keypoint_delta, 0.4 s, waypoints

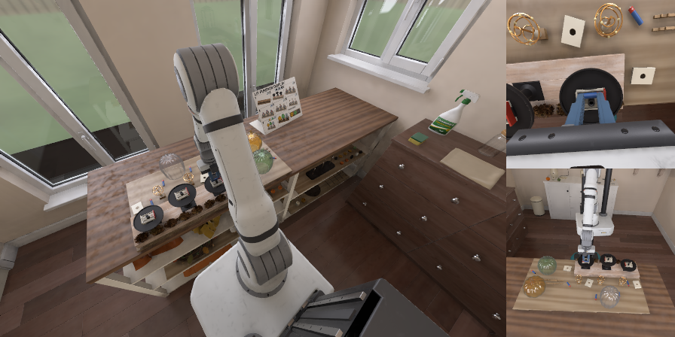R -186 652 513, 0 100 0, 85 0 53, 20. Base. Head -40 49. Camera 791, 0 76 66, 100 0 0

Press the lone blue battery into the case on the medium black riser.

R500509500 B500500500
